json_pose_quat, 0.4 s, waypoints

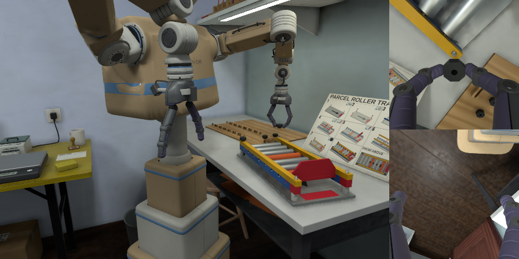R 270 -278 245, 0 0 -100, 0 100 0, 126, tips 0 -74 146, 0 74 147. L 263 441 141, 0 0 -100, -100 -7 0, 24, tips 0 21 145, 0 -20 146. Base. Camera 650 -746 428, -58 78 -24, 81 59 -3
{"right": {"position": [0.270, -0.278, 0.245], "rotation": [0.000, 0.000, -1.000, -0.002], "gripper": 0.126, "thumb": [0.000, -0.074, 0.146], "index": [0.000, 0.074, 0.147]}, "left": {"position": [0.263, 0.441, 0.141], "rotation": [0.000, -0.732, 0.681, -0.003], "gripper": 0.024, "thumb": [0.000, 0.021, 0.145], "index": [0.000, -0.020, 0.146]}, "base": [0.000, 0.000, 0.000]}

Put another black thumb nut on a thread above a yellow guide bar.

{"right": {"position": [0.270, -0.277, 0.245], "rotation": [0.000, 0.000, -1.000, 0.001]}, "left": {"position": [0.264, 0.437, 0.110], "rotation": [0.002, -0.740, 0.672, -0.007], "gripper": 0.009, "thumb": [0.000, 0.010, 0.142], "index": [0.000, -0.003, 0.140]}, "base": [0.000, 0.001, 0.000]}
